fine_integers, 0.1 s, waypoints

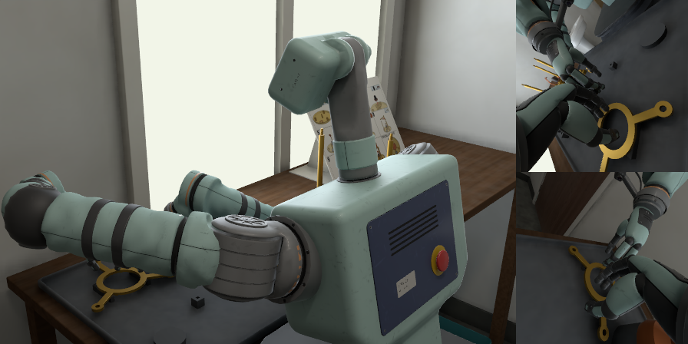R 491 120 82, 5 2 -100, 84 54 6, 30, tips 13 18 104, 20 60 105, 5 61 106. L 563 181 83, 10 -11 -99, 58 81 -3, 30, tips 13 -18 104, 20 -61 105, 5 -60 106. Base. Camera -399 723 698, 65 -67 -36, -72 -70 0
49105,11994,8204,14934,27269,707,2992,1279,1810,10411,1991,6038,10506,524,6087,10557,56333,18083,8329,9162,28684,-1171,2980,1259,-1819,10438,1982,-6093,10516,508,-6025,10567,0,0,0

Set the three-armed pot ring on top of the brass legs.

49087,11968,7962,15110,27218,565,2953,1291,1789,10415,1988,6014,10516,523,6015,10485,56309,18014,7989,9211,28815,-1296,2950,1271,-1792,10443,1979,-6091,10518,506,-6021,10571,-15,-1,1
